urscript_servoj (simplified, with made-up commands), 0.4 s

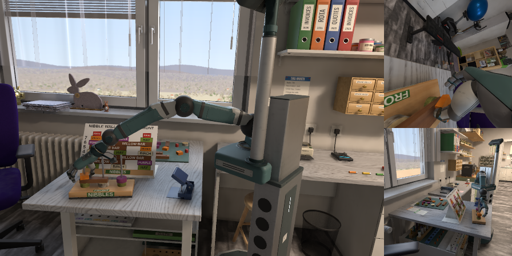R joints -49 69 51 16 -38, 585 591 840, 41 -9 -91, 20 98 0, 58, tips 15 10 124, 24 84 126, 7 84 125. Torso joints 614. Base. Camera -477 1043 1341, 64 -73 -23, -74 -67 4
servoj([-0.8549, 1.2076, 0.8931, 0.2798, -0.6585])
rq_move(100)
set_thumb([0.015, 0.010, 0.124])
set_index([0.024, 0.084, 0.126])
set_middle([0.007, 0.084, 0.125])
set_torso([0.614])
set_base([0.000, 0.000, 0.0000])

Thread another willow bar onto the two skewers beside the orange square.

servoj([-0.8633, 1.2138, 0.8816, 0.2851, -0.6621])
rq_move(101)
set_thumb([0.015, 0.011, 0.124])
